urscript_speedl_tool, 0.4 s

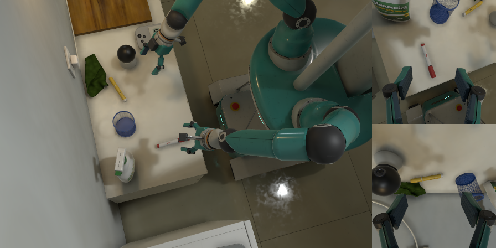R -51 1266 581, -42 85 -32, 48 -9 -87, 84. L 87 1212 282, -50 84 23, 9 -21 97, 69. Camera 1422, 7 96 26, 100 -7 0

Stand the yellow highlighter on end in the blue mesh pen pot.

speedl(in_tool([-0.021, 0.007, 0.039, 0.17, 0.05, 0.21]), a=5) # right
rq_move(42) # right
speedl(in_tool([-0.028, 0.005, 0.036, 0.13, -0.04, -0.06]), a=5) # left
rq_move(92) # left
